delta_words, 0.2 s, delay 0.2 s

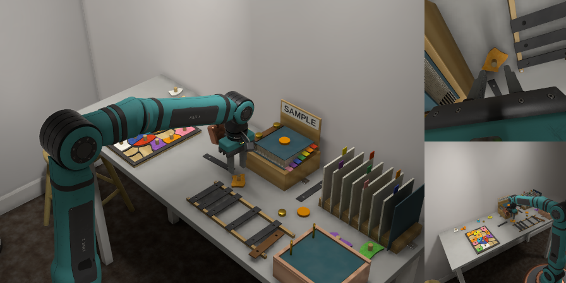R 35 1151 1467, -1 100 0, -78 0 -62, 36. Base. Camera 1212, -2 58 81, 100 4 0

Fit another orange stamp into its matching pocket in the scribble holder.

R right 6 down 11 near 5 tipaway 0 B500500500
